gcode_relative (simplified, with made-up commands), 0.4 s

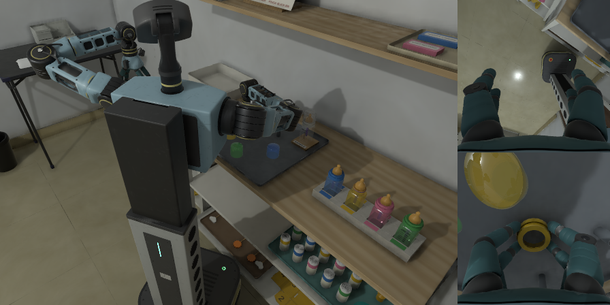R 531 -100 38, 0 0 -100, 99 11 0, 39, tips 19 -27 131, 19 28 131, -19 28 131, -19 -28 131. L 330 343 289, 0 0 -100, 0 -100 0, 112, tips 19 66 131, 19 -66 131, -19 -66 131, -19 66 131. Base. Camera -681 -446 893, 73 27 -62, 34 -94 0

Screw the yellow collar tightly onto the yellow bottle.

T1 G91 G1 X-43.0 Y-67.1 Z43.0 A0.1 B0.0 C14.0 S23.8
T2 G91 G1 X-0.2 Y-0.5 Z0.2
